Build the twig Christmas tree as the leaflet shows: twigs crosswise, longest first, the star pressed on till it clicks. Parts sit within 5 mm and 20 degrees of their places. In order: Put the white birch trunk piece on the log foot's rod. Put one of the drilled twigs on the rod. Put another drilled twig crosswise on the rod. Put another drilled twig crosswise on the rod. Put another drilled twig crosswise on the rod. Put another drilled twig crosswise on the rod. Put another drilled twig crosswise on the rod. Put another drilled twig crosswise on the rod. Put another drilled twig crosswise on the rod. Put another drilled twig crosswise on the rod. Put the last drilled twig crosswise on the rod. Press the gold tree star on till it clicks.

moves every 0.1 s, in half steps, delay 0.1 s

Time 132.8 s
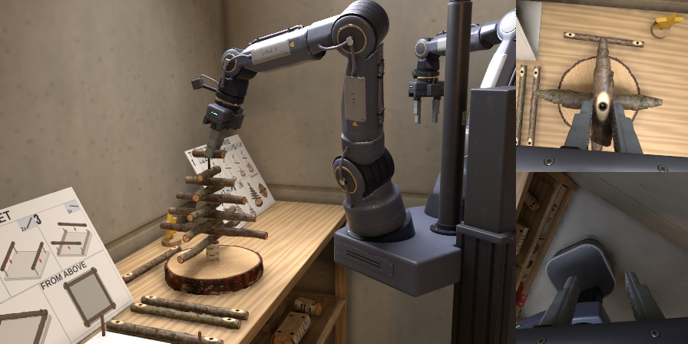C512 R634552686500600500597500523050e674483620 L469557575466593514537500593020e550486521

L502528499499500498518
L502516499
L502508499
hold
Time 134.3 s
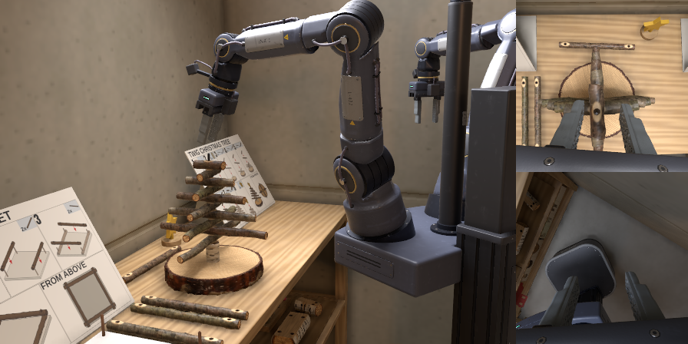C512 R634552686500600500597500523050e674483620 L464545581470594518550500586038e545484526

L456502579500538500500
L465522584499538502496
L473538588501538502500
L479546587501538502500
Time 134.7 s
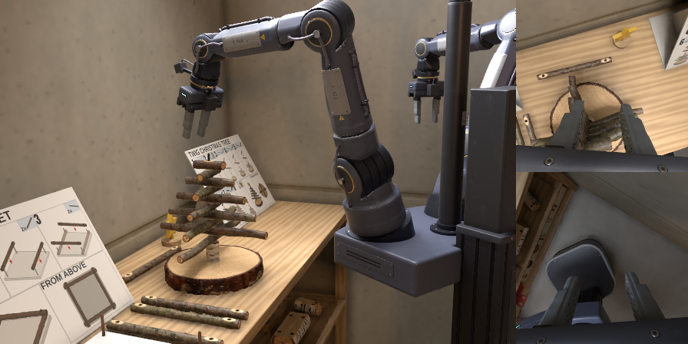C512 R634552686500600500597500523050e674483620 L456547597475594524570500571036e537483538

L481554588501538502500
L483556587502536501500
L482558582502536501500
L480560582502538501500
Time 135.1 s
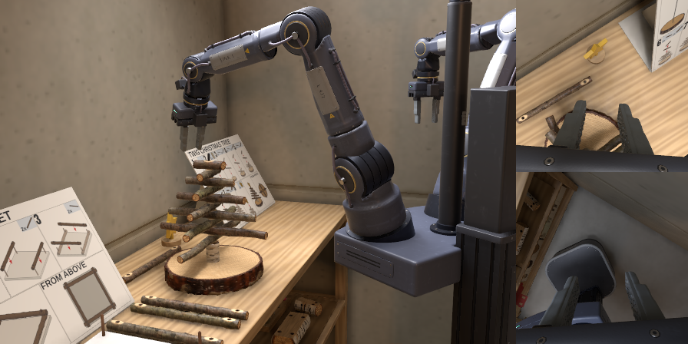C512 R634552686500600500597500523050e674483620 L451559617483594531587500548034e527484555

L479560573502538501500
L476562568502538501500
L470566558501536502500
L464570548499536502500
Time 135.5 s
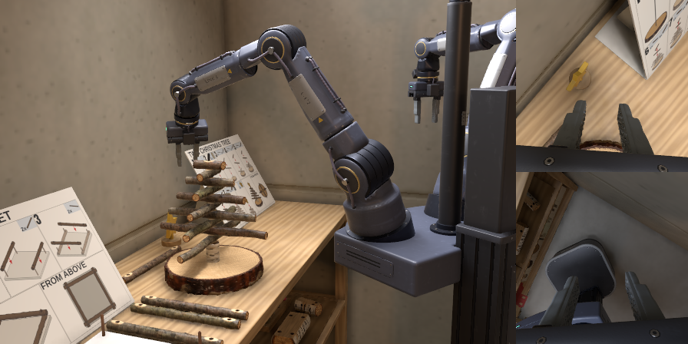C512 R634552686500600500597500523050e674483620 L445575634494593535598500518034e511495573

L458574532500538500500
L451580520500538500500
L452584510499536502500
L460584504499532502500
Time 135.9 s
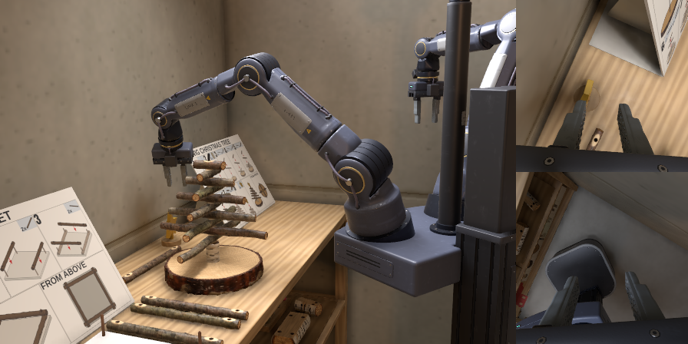C512 R634552686500600500597500523050e674484620 L435593640504594535599500490034e496512582

L475574502500526500500
L489556501500516500500
L498528499499508502500
L501506498
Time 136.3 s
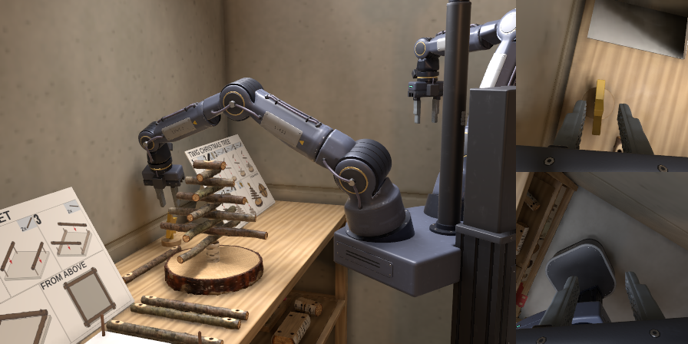C512 R633552686500600500597500523050e674484620 L431605640509594533597500476034e490523584

hold
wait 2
L502498499
L502514501
L499544504
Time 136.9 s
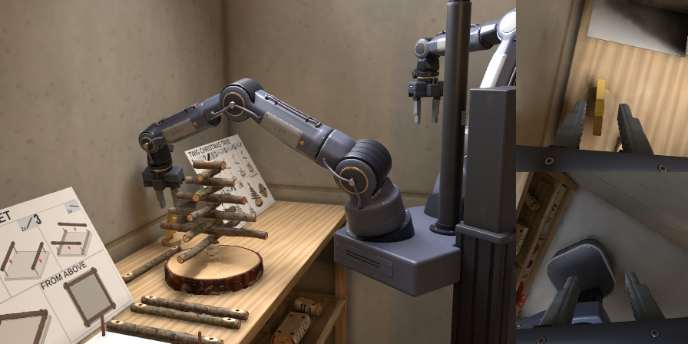C512 R634552686500600500597500523050e674484620 L431605640508594533597500476034e490523584

L497568503500502500500
L498574501
L501556498500500500466
L502530499
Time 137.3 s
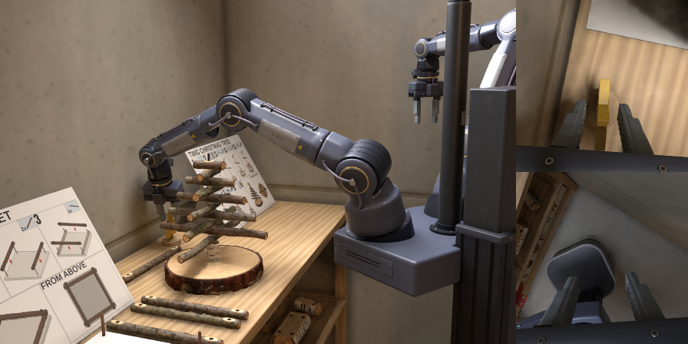C512 R634552686500600500597500523050e674484620 L430618641509594533597500475034e487530586

L502508499
hold
hold
hold
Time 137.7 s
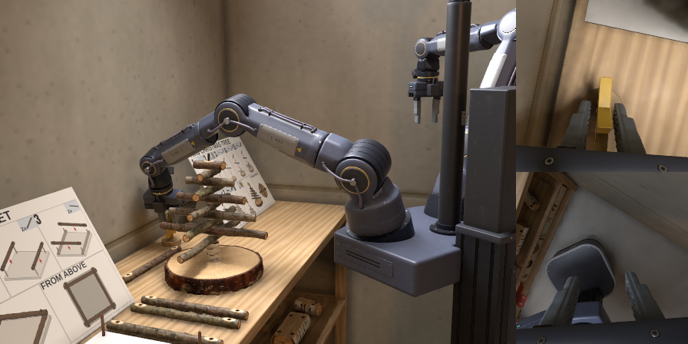C512 R634552686500600500597500523050e674484620 L430622641509594533597500475012e486532586

hold
hold
hold
L502466499
L503430497
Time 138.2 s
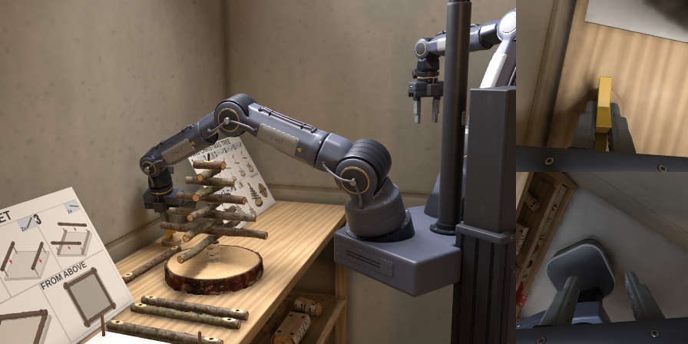C512 R634552686500600500597500523050e674484620 L430622641509594533597500475012e487531586

L507404487
L513396474500502500500
L521400452
L528412435501504498500
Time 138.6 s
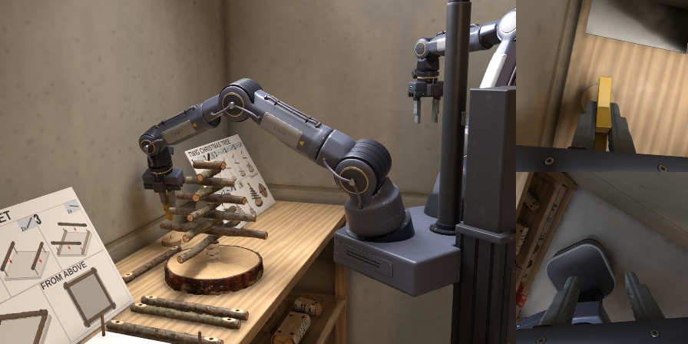C512 R634552686500600500597500523050e674484620 L432604638508594533597500475012e490521582

L527416431
L526414432500504500500
L524410434500504500500
L521410435
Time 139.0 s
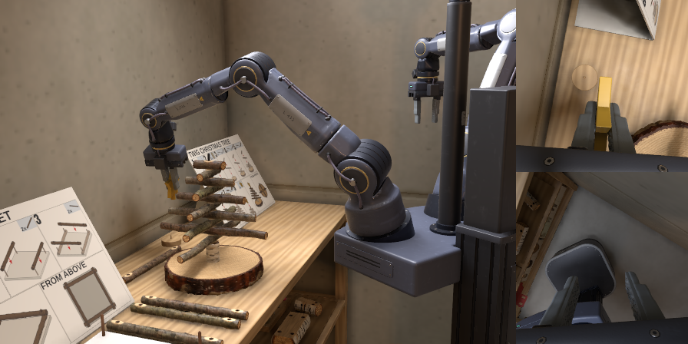C512 R634552686500600500597500523050e674484620 L437585624509594533596501473012e498505571

L521408435499504498500
L524410434
L531416432500504500500
L538422427500504500500
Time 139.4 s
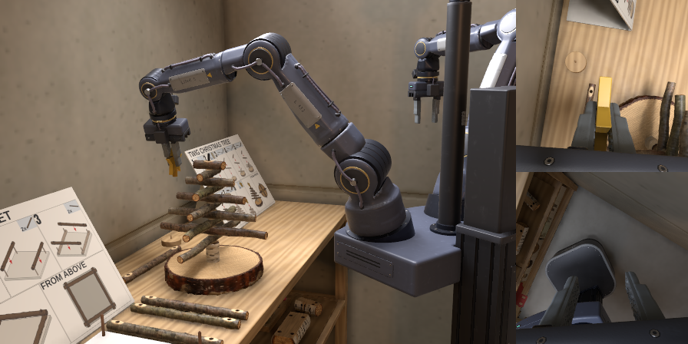C512 R634552686500600500597500523050e674483620 L442563609510594533596500470012e509494559

L546428421500504500500
L552436421500504500500
L554444421500504500500
L555450424499504498500
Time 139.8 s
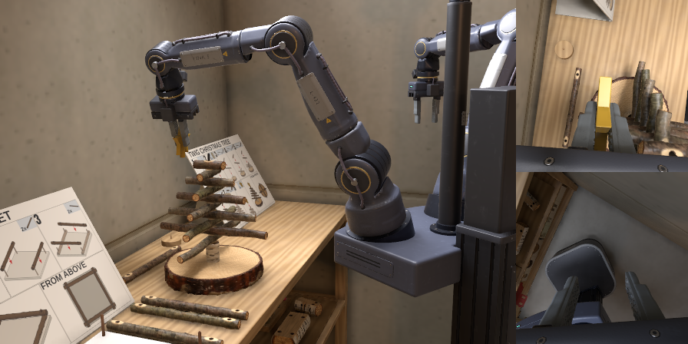C512 R634552686500600500597500523050e674483620 L452549592511594533595501468012e523486548

L548462436499504498500
L536474450
L520486472500502500500
hold
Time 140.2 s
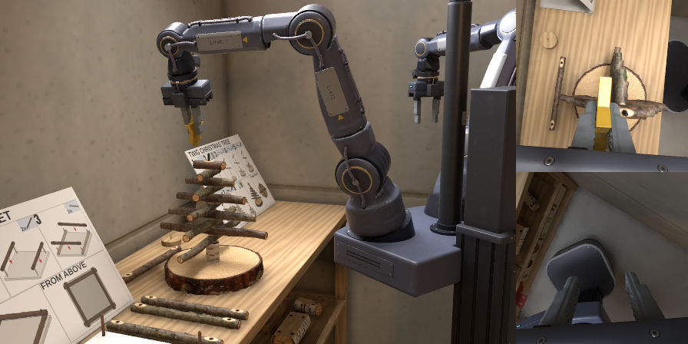C512 R634552686500600500597500523050e674483620 L461542580512594532594500466012e530484543

hold
hold
L523502492
L541506484
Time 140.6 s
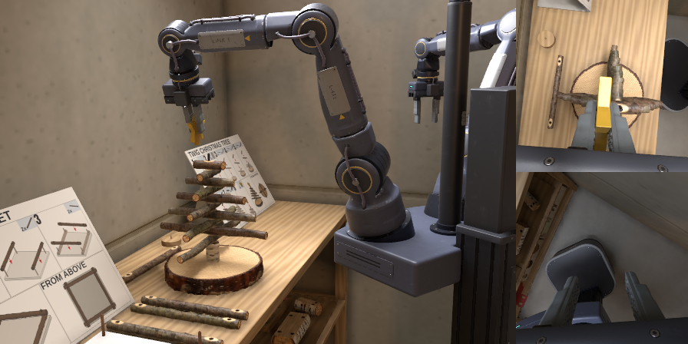C512 R634552686500600500597500523050e674483620 L461541579512594532594500465012e531484543

L537514485
L521524491
L509526496
L502522499
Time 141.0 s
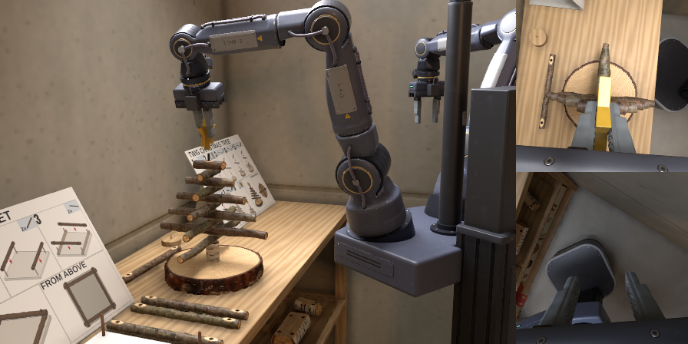C512 R634552686500600500597500523050e674483620 L468546577512594532594500465012e537482540

L502518499
L500518500
L500512500
hold
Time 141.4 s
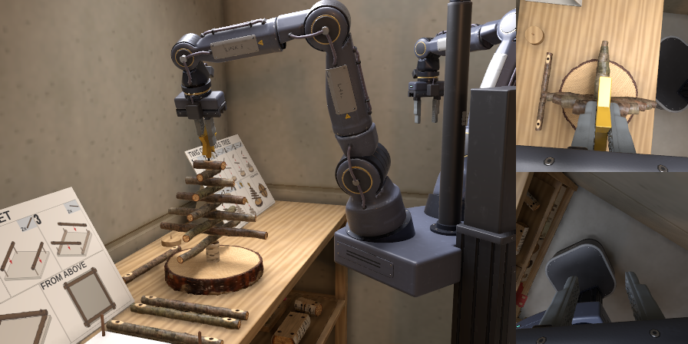C512 R634552686500600500597500523050e674483620 L468549577512594532594500465012e537482540

hold
L502504501
L502510501
L502516501
L502520501
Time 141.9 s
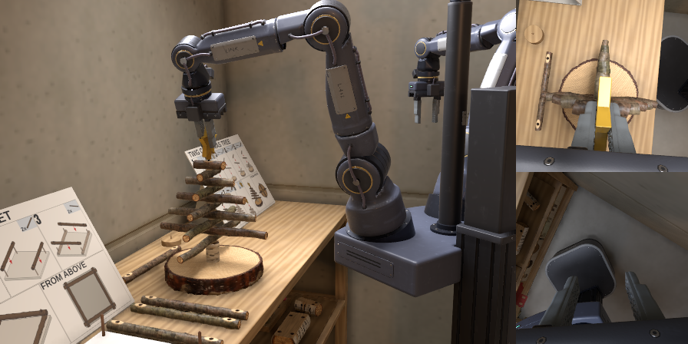C512 R634552686500600500597500523050e674483620 L468550577511594532594500465012e537482540

L500522500
L500522500
L500524500
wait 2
L500516500
L500508500
